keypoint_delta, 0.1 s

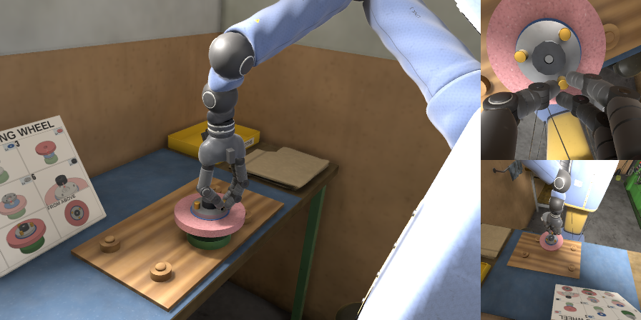R -5 492 830, 8 100 4, 87 -9 49, 0, tips 0 -13 176, 15 16 178, -15 4 175. Base. Camera 632, 3 42 91, 100 -7 0

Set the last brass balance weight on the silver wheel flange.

R498503500500500499500501499t500506497i500489496m500500500 B500500500
